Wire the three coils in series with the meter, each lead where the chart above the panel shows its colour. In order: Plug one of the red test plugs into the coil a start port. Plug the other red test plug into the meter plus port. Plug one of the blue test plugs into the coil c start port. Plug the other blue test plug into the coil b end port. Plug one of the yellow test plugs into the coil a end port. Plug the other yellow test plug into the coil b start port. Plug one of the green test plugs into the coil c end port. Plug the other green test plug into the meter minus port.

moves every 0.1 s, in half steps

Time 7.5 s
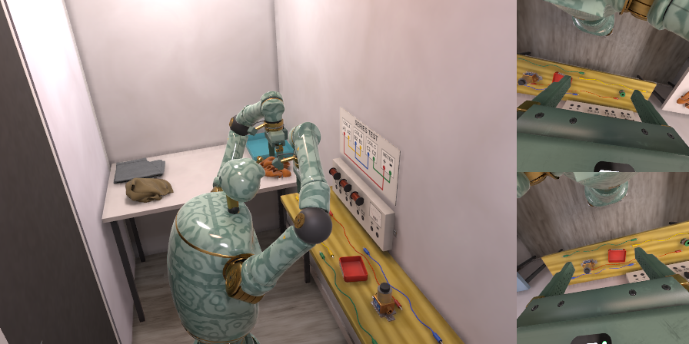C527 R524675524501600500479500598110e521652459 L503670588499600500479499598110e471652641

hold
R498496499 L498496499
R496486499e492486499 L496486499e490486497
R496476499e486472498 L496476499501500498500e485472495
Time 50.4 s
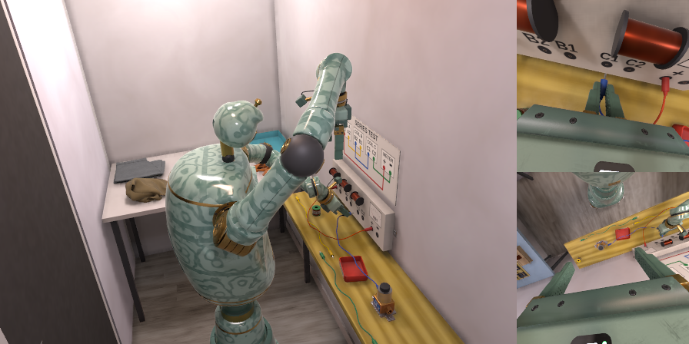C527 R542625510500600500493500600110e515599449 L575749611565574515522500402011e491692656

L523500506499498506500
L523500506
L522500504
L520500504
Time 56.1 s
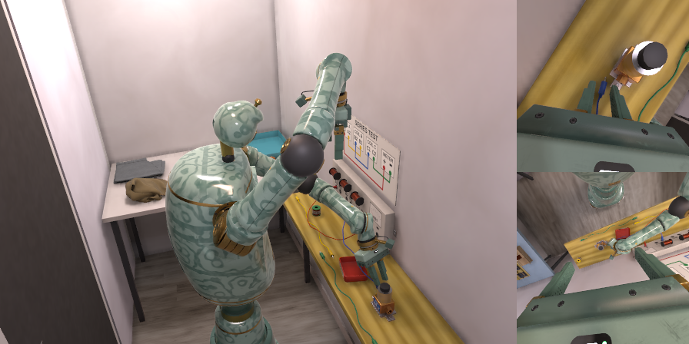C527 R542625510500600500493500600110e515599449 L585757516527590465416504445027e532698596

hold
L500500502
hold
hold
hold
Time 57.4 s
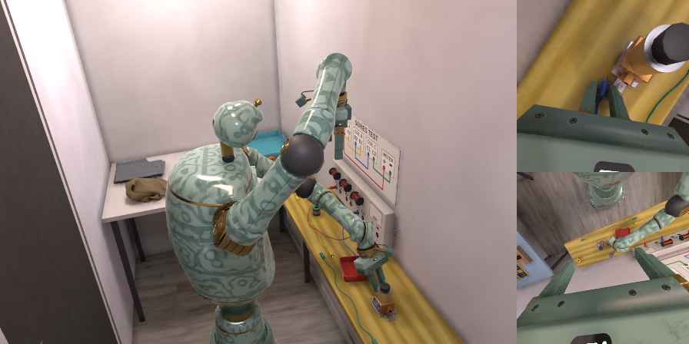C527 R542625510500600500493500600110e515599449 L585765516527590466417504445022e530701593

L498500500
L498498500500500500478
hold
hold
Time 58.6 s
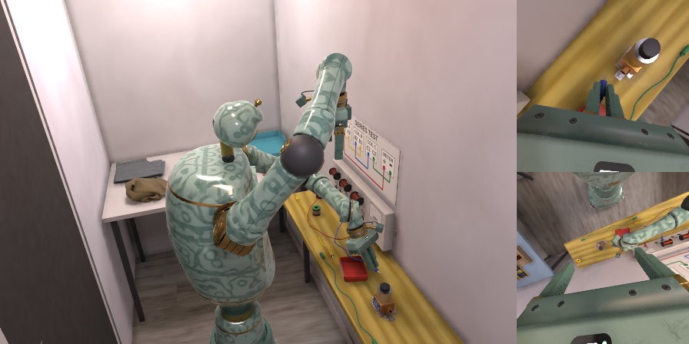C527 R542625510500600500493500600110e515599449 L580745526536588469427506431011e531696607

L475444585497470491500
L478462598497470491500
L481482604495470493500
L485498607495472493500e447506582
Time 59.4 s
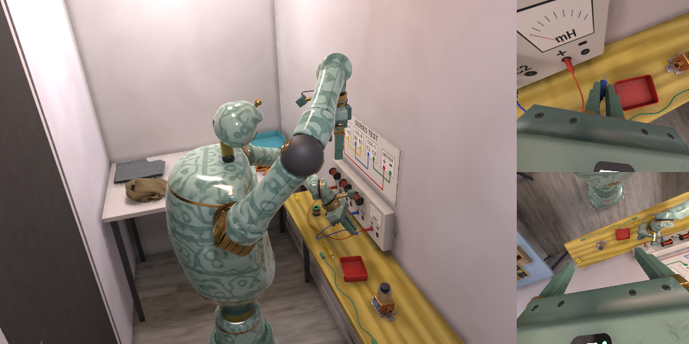C527 R542625510500600500493500600110e515599449 L572741571557581483463507407011e510693643

L487514607497474493500
L487514607497474493500
L487512607497474493500
L487512607497474491500
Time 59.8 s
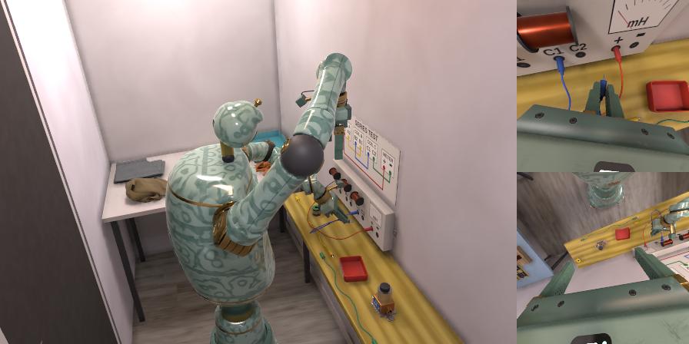C527 R542625510500600500493500600110e515599449 L570744595563577493482506402011e495689655

L486512609497476491500
L484512609497476493500
L486512609497474493500
L489512608497474491500
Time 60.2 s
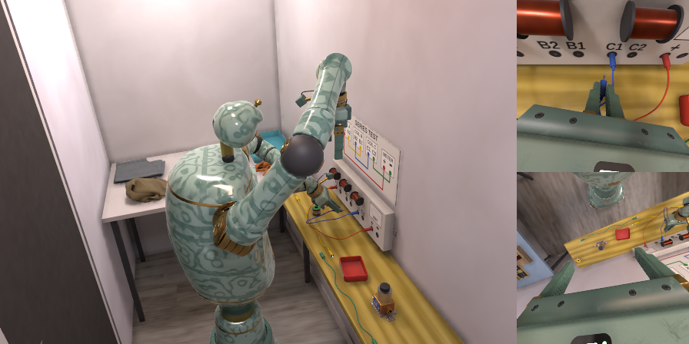C527 R542625510500600500493500600110e515599449 L567747619568573504502503400011e481682663

L493512604497474491500
L498510599497474493500
L509506575497478493500
L516504548499484496500
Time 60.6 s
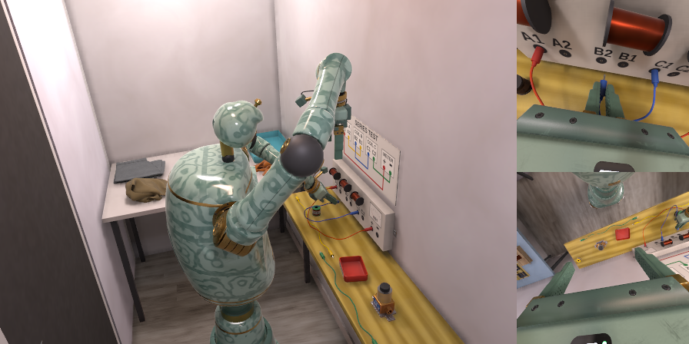C527 R542625510500600500493500600110e515599449 L568749638570570514519500402011e475678665

L512502523500492498500
hold
L500498500
hold
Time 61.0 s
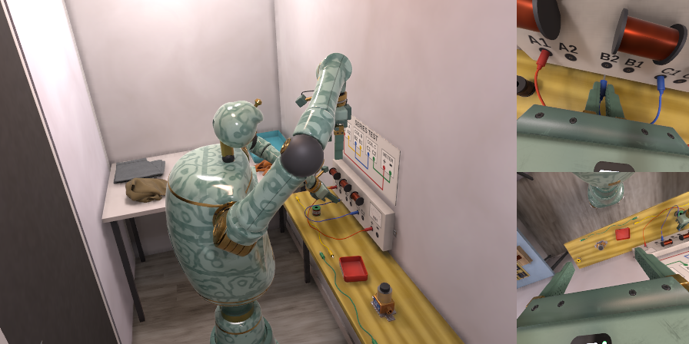C527 R542625510500600500493500600110e515599449 L569749640570570516521500402011e475678665

hold
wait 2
L512500502498500502500
L526500505497500504500
L528500505499500504500
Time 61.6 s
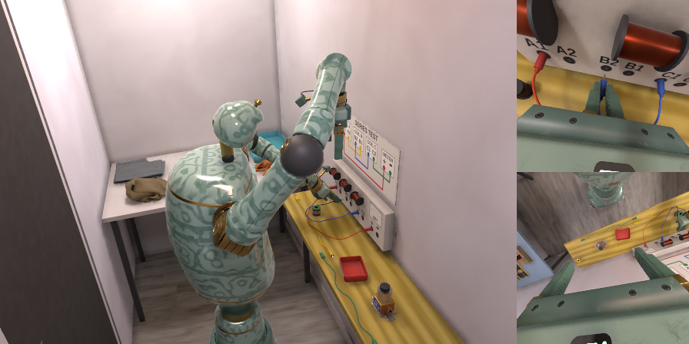C527 R542625510500600500493500600110e515599449 L572750640569571515521500402011e477679664

L524500504
L522498504
L524496504
L533496506
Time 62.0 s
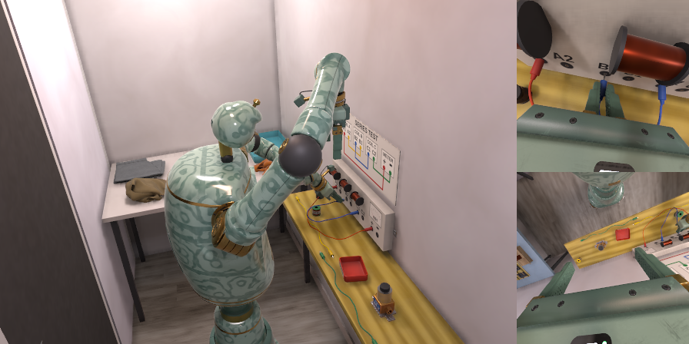C527 R541624510501600500493500600110e515599449 L574750640567573515521500402011e479681664

L539494507
L537494507
hold
hold
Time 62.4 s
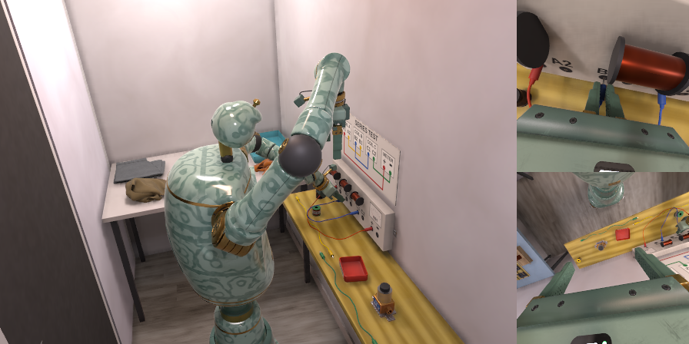C527 R541625510501600500493500600110e515599449 L576750641566573515522500402011e481681663

hold
hold
L528496505
L527496507
L531494508
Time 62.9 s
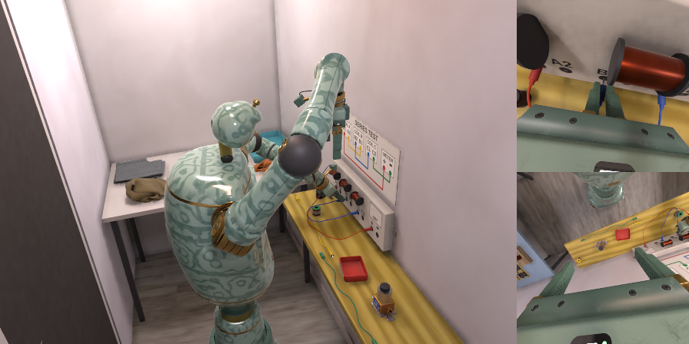C527 R541624510501600500493500600110e515599449 L576750641566573514521500402011e481681663

L535494506
L533496506
hold
hold
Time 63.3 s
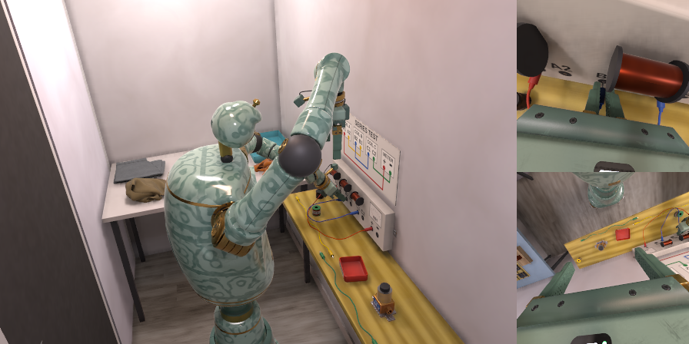C527 R541624510501600500493500600110e515599449 L577749641567573515521500402011e481681663

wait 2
L526496505
L527494507
L529494507
L531496508
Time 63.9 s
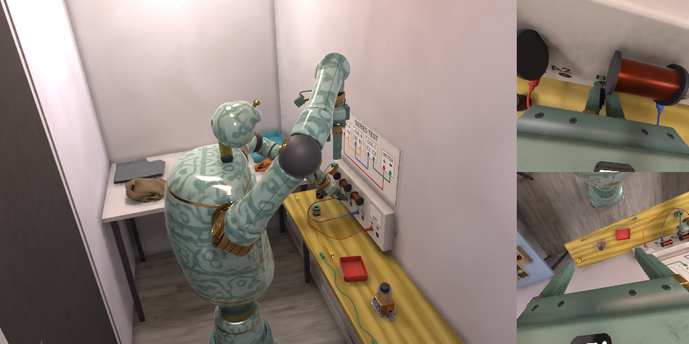C527 R541624510501600500493500600110e515599449 L578748641567573514521500402011e482681663

hold
hold
hold
hold
hold
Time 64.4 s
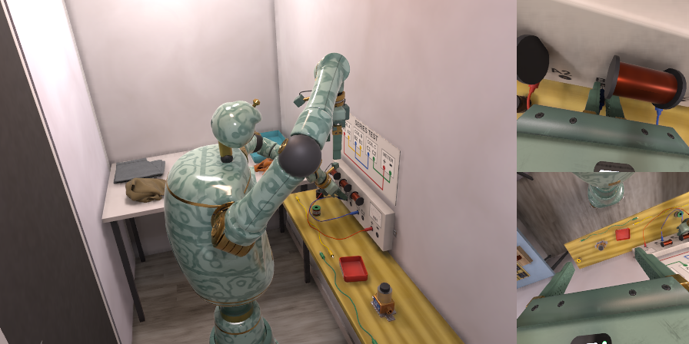C527 R541624510501600500493500600110e515599449 L579748642567573515521500402011e482681663

L510506502
L498510498
L491510496
L486504498
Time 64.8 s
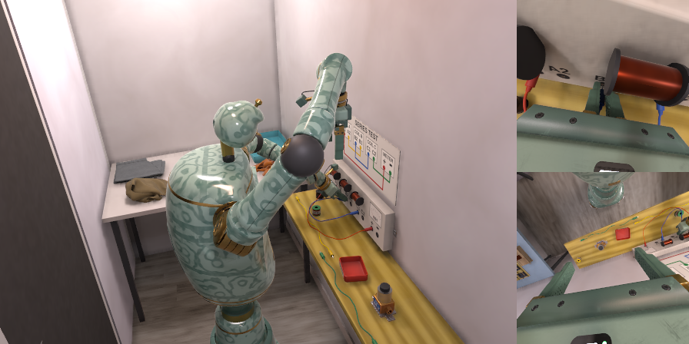C527 R543625510500600500493500600110e515599448 L579749641569571515521500402011e481681663

L486500498
hold
hold
hold
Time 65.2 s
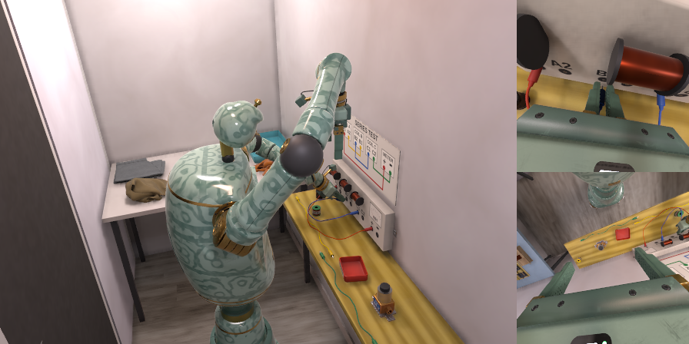C527 R542625510500600500493500600110e515599449 L577749641569571515521500402011e480681663

hold
hold
hold
L500498500
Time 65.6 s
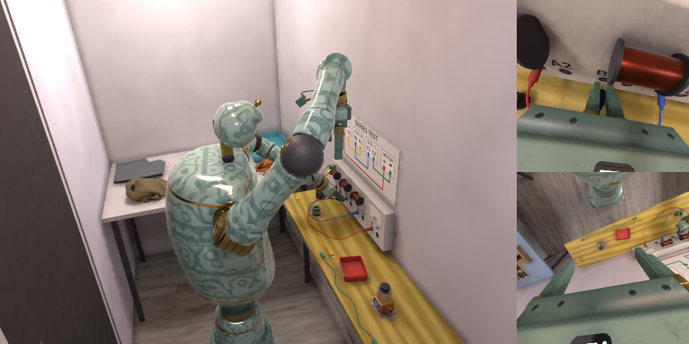C527 R542625510500600500493500600110e515599449 L577749641569571515521500402011e480681663

L500500500500500500510
hold
L494502499
L486504498
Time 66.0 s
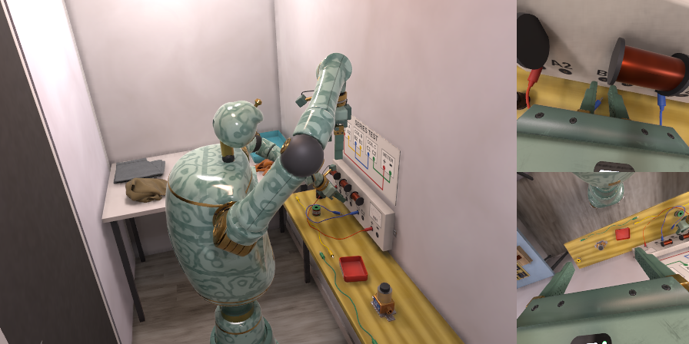C527 R542625510500600500493500600110e515599449 L576750641569571515521500402021e480681663

L479506494
L475506493
L477506494
L479506494
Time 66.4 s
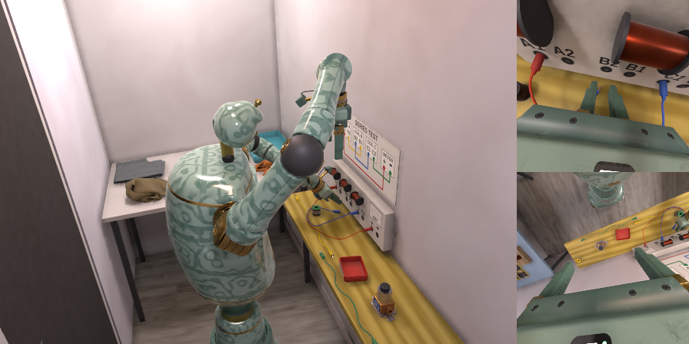C527 R542625510500600500493500600110e515599449 L571751640569571515521500402021e477680664

L482504497
hold
hold
L500500500500500500479
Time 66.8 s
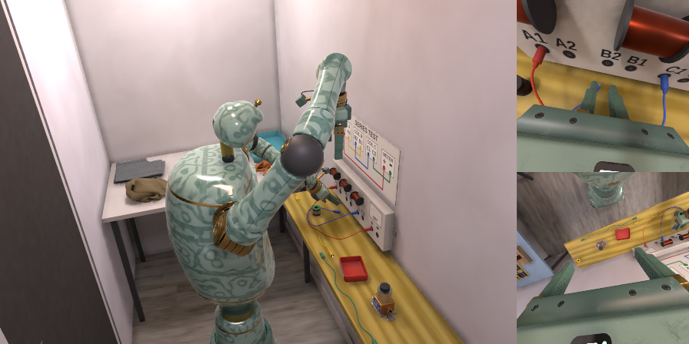C527 R542625510500600500493500600110e515599449 L569752640569571515521500402021e476680665

hold
hold
hold
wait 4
L506500499
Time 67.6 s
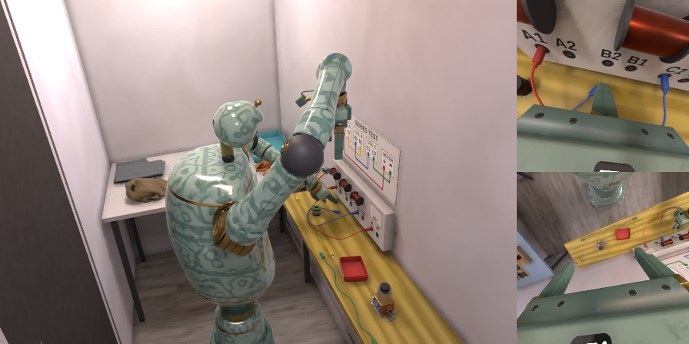C527 R542625510500600500493500600110e515599449 L569752640569571515521500402000e476680664

L512500500
L514498502
L513496504
L514498502
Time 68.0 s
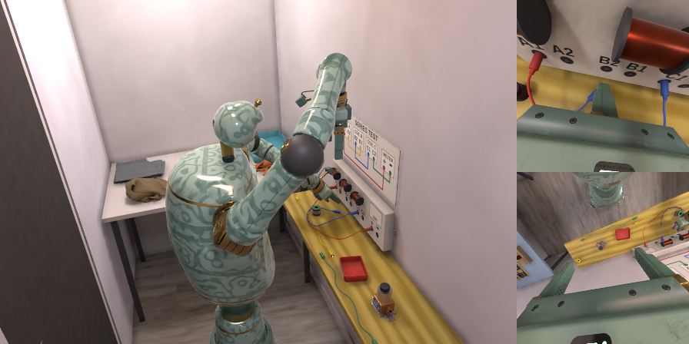C527 R542625510500600500493500600110e515599449 L573752640569571515521500402000e478681664

L514498501
hold
hold
hold
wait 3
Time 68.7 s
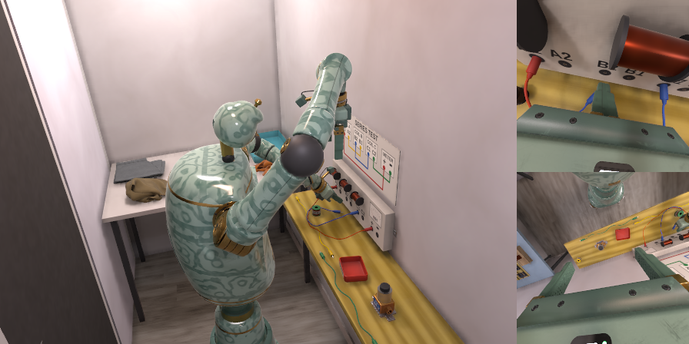C527 R542625510500600500493500600110e515599449 L574752640569571515521500402000e479681664

L502498500
L508498501
L514496502
L512496500
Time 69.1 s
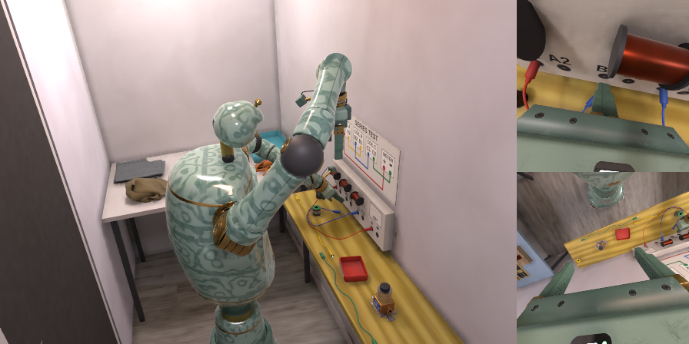C527 R542625510500600500493500600110e515599449 L576751641569571515521500402000e480682663

hold
L500500500
hold
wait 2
L487500496
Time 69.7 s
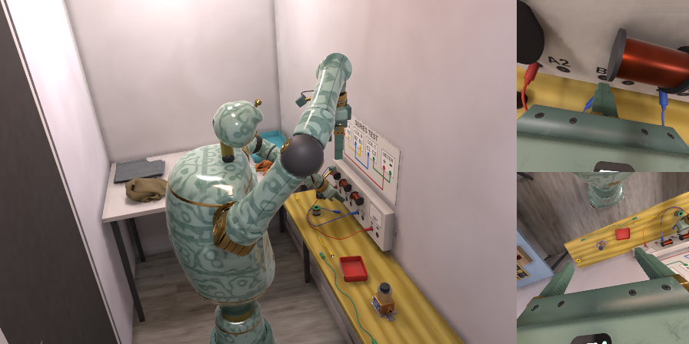C527 R542625510500600500493500600110e515599449 L577751641569571515521500402000e480682663

L475500493
L476500498
L482500499
L490502498
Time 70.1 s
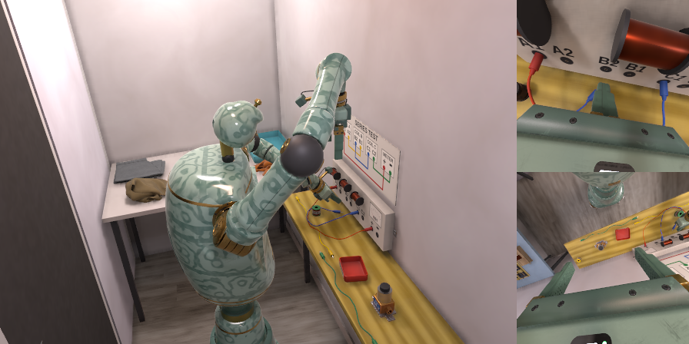C527 R542625510500600500493500600110e515599449 L572751640569571515521500402000e477681664

hold
hold
hold
L500502502500506502533
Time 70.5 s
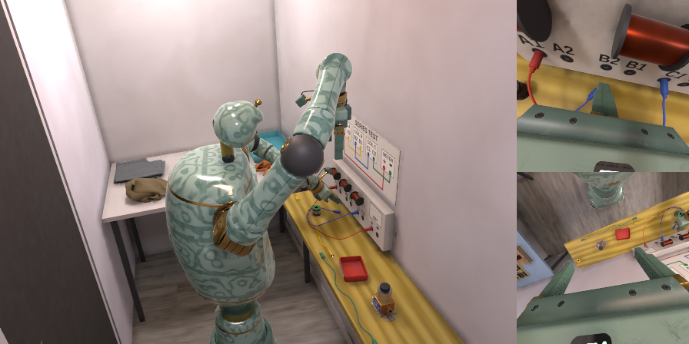C527 R542625510500600500493500600110e515599449 L572752640569571514521500402000e477681664

L499508506499512506500
L498514510499520508500
L498520514498528510500
L498522514500530510500
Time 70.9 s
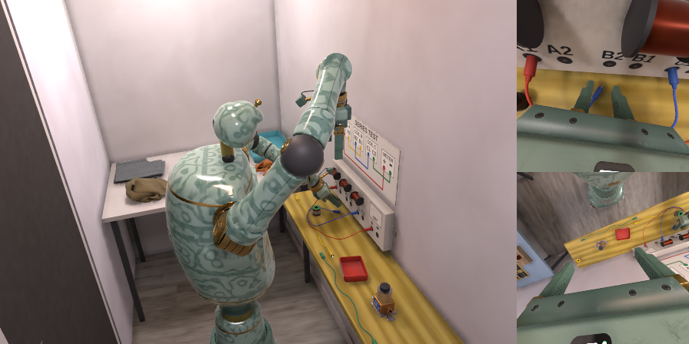C527 R542625510500600500493500600110e515599449 L571756642565576503504500400033e477679665

L498518512500528510500
L499514508499522508500
L499508504499516504500
L500504500
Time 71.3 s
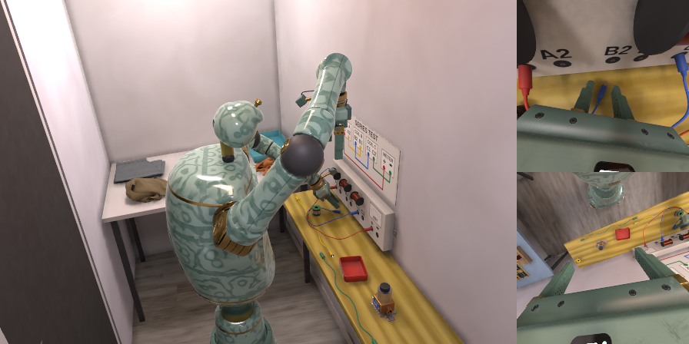C527 R542625510500600500493500600110e515599449 L571758644562578493489500401033e478677665

hold
hold
hold
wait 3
L498514498500500502495
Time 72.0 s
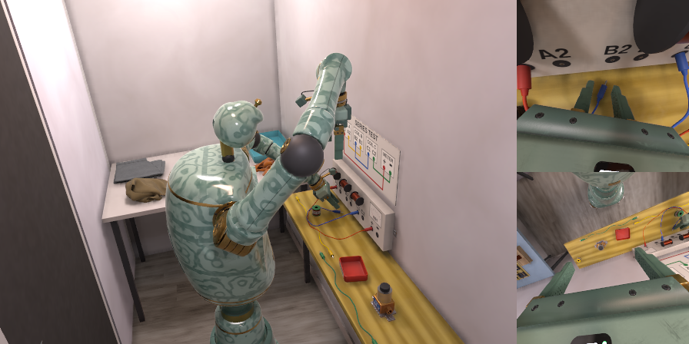C527 R542625510500600500493500600110e515599449 L571759644561579493489500401033e478677665

L496528497500498502500
L498528498
L498520500
L498516500
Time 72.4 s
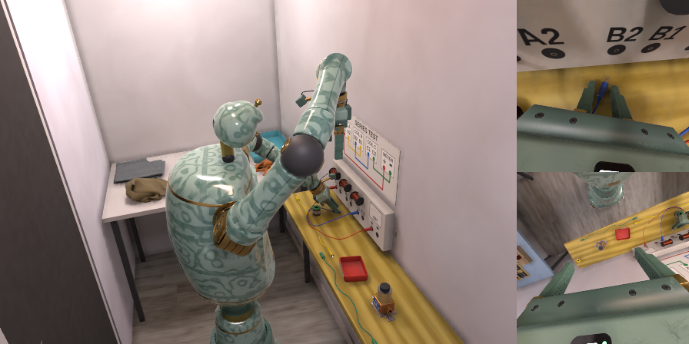C527 R542625510500600500493500600110e515599449 L571765643561579493490500401028e480680664

L498516500
L500510500
hold
hold
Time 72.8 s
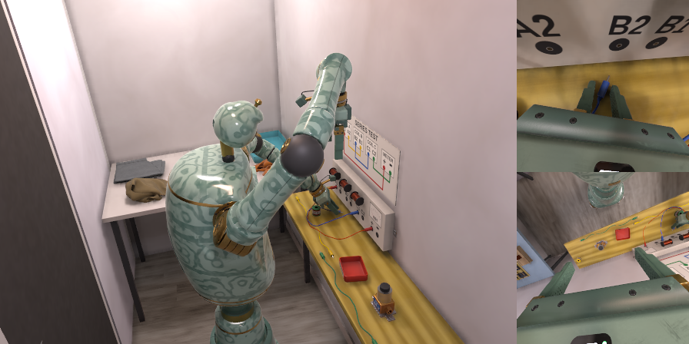C527 R542625510500600500493500600110e515599449 L571767643561579493490499401028e480682663

L498498500500500500472
hold
L500500500
hold
L500498500
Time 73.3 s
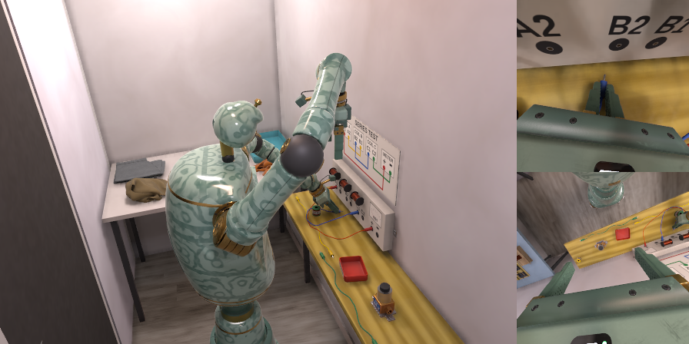C527 R542625510500600500493500600110e515599449 L571766643561579493490499401010e480681663

L496482499500496498500
L490464498500492498500
L475452493500484500500
L464444487500476500500
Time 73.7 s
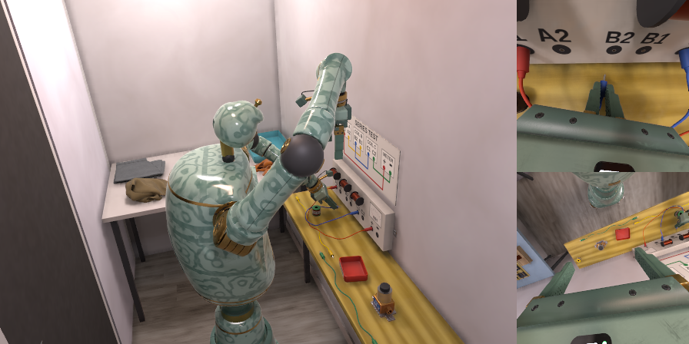C527 R542625510500600500493500600110e515599449 L567758642562579499499500400010e476678665

L477444482500470500500
L496450477500468500500
L515470484500474500500
L525490496500484500500
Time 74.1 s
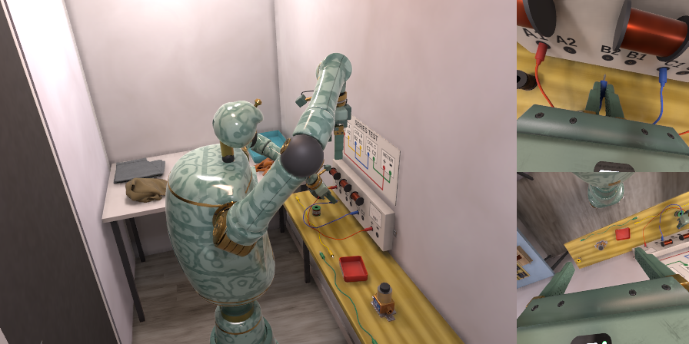C527 R542625510500600500493500600110e515599449 L567750639560579512519500402010e475676665

L520498504500492500500
hold
hold
hold
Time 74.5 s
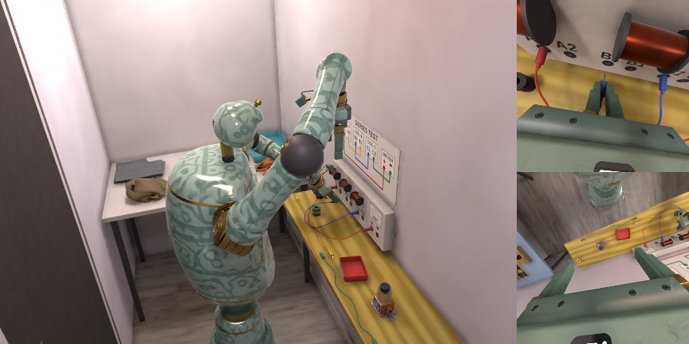C527 R542625510500600500493500600110e515599449 L569750640560579513522500402010e477678665

hold
hold
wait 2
L514498501
L526500503500500502500
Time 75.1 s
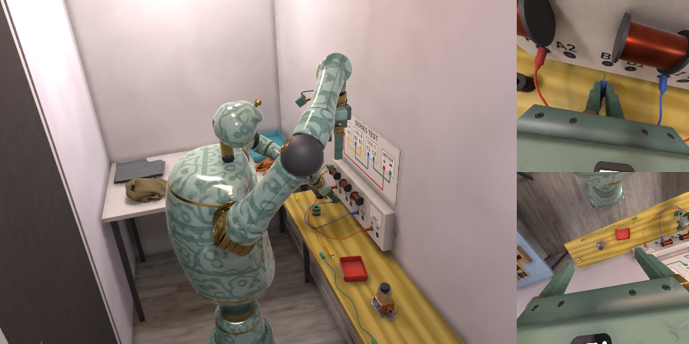C527 R542625510500600500493500600110e515599449 L570750640560579513521500402010e478678664

L528500505
L523498506
L522498504
L521498506
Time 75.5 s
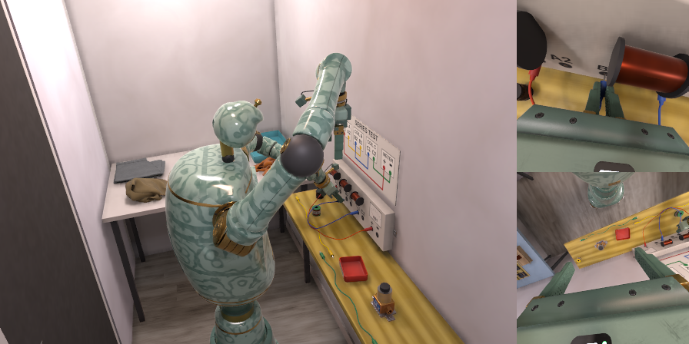C527 R542625510501600500493500600110e515599449 L574750640559580513521500402011e481680663

L529498507e519500495
L527498507
hold
hold
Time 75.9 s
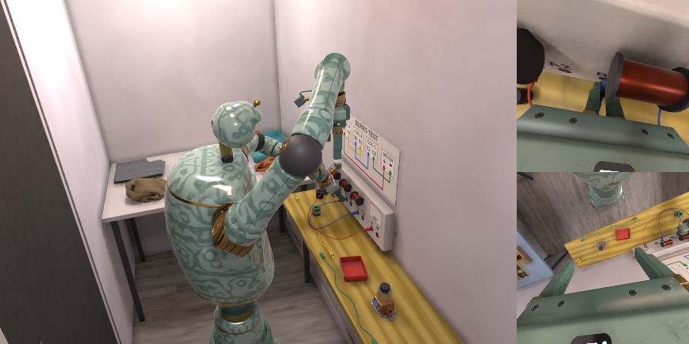C527 R541625510501600500493500600110e515599449 L577750641557581512521500402011e484680663

L519496506
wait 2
L527496507
L531496508
L531496508
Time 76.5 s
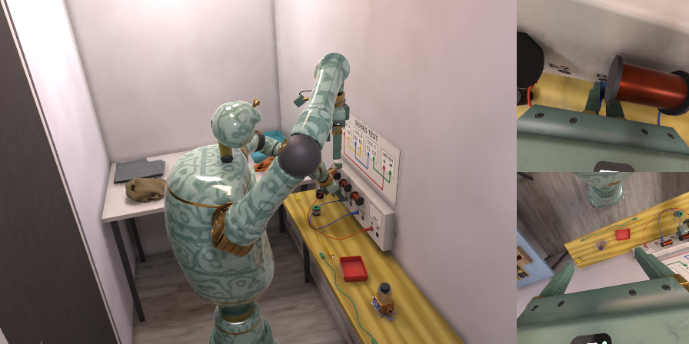C527 R541624510501600500493500600110e515599449 L578750641557581512521500402011e485680662

hold
hold
hold
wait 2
L512498502
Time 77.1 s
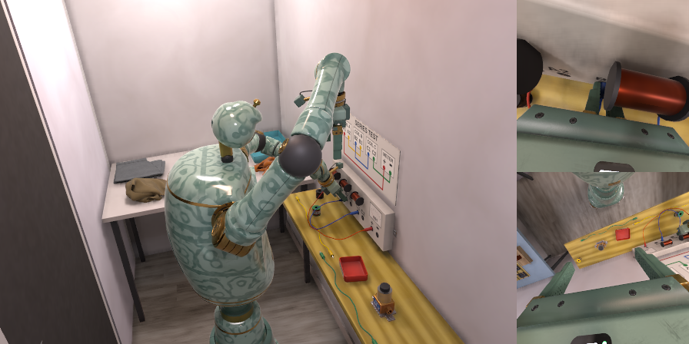C527 R541625510501600500493500600110e515599449 L578750641557581512521500402011e485680662

L502498500
L498498498
L496500497
L496500497
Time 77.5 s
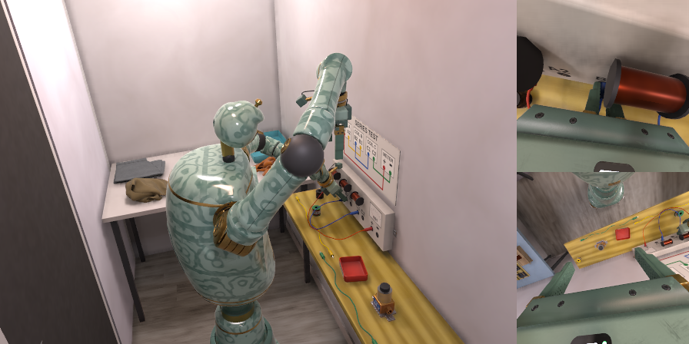C527 R542625510500600500493500600110e515599449 L578750641559580513522500402011e484680663

hold
hold
L498500498500502500510
L500500498500502500512
hold
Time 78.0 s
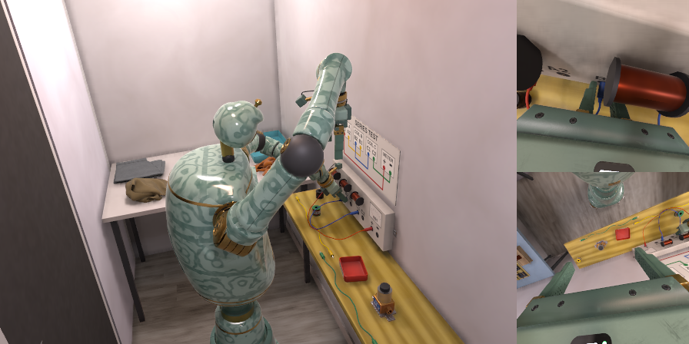C527 R542625510500600500493500600110e515599449 L578750641559579513521500402023e484680663

L498496500500500500509
L488486498500498500500
L478472496500494500500
L469464494500486500500
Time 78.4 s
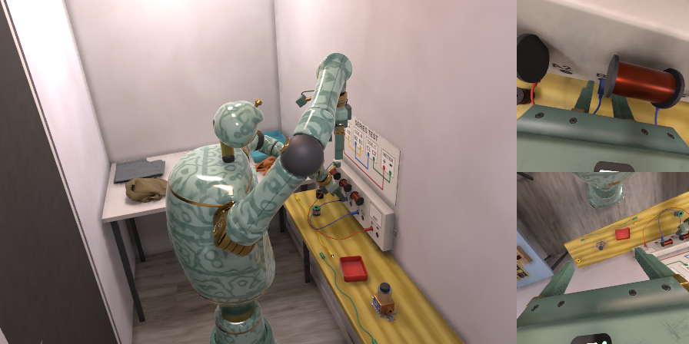C527 R542625510500600500493500600110e515599449 L576747641559579514523500403032e482678664

L462466497502478498500
L459474505502470498500
L457482515502466498500
L455492522502464498500
